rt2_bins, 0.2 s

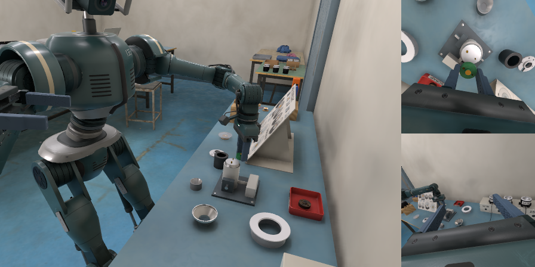R 336 -337 401, 77 63 -7, 63 -77 5, 110. L 491 194 132, 0 -1 -100, -66 75 0, 37. Base. Camera 763 -585 566, -45 79 -41, 86 51 5

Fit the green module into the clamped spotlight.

0 128 128 128 128 128 128 0 128 128 128 129 128 127 179 128 128 128
